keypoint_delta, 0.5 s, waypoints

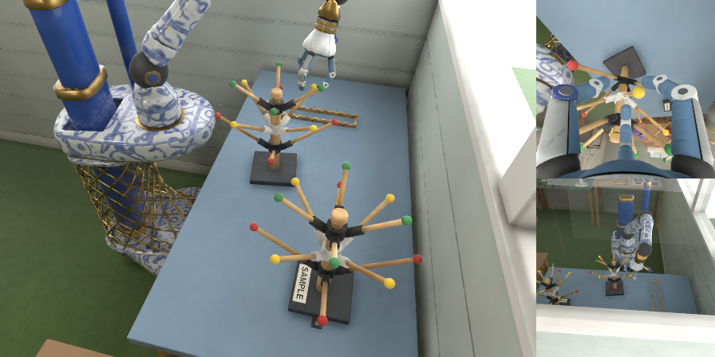R 122 565 947, -23 95 -20, 45 -8 -89, 52, tips 0 -34 147, 30 17 147, -29 17 147. Base. Camera 819, 1 71 70, 100 -1 0

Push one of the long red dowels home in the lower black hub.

R492492499503499495499500503t500499500i500500500m500500500 B500500500
